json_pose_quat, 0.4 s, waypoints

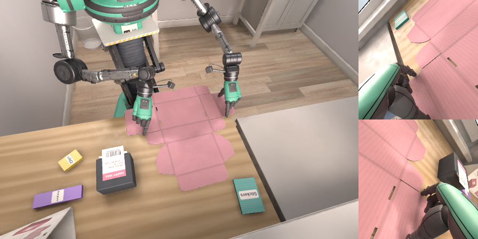R 435 -116 764, -16 -16 -97, 90 -43 -7, 72, tips 15 -12 123, 15 106 123, 6 44 74, -10 40 66, -21 39 59. L 525 259 765, -8 3 -100, -95 29 8, 71, tips 15 12 123, 16 -105 123, 6 -43 75, -10 -40 66, -21 -39 60. Base. Camera 860 -214 1447, -45 30 -84, 48 87 5
{"right": {"position": [0.435, -0.116, 0.764], "rotation": [0.027, 0.837, 0.535, -0.111], "gripper": 0.072, "thumb": [0.015, -0.012, 0.123], "index": [0.015, 0.106, 0.123], "middle": [0.006, 0.044, 0.074], "ring": [-0.010, 0.040, 0.066], "little": [-0.021, 0.039, 0.059]}, "left": {"position": [0.525, 0.259, 0.765], "rotation": [0.023, 0.595, -0.802, -0.033], "gripper": 0.071, "thumb": [0.015, 0.012, 0.123], "index": [0.016, -0.105, 0.123], "middle": [0.006, -0.043, 0.075], "ring": [-0.010, -0.040, 0.066], "little": [-0.021, -0.039, 0.060]}, "base": [0.000, 0.000, 0.000]}

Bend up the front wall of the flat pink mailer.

{"right": {"position": [0.441, -0.111, 0.786], "rotation": [0.018, 0.819, 0.564, -0.105], "gripper": 0.055, "thumb": [0.015, 0.001, 0.124], "index": [0.015, 0.093, 0.125], "middle": [0.006, 0.043, 0.075], "ring": [-0.010, 0.040, 0.067]}, "left": {"position": [0.510, 0.251, 0.790], "rotation": [0.012, 0.589, -0.807, -0.018], "gripper": 0.051, "thumb": [0.015, -0.001, 0.124], "index": [0.016, -0.086, 0.120], "ring": [-0.010, -0.040, 0.067]}}
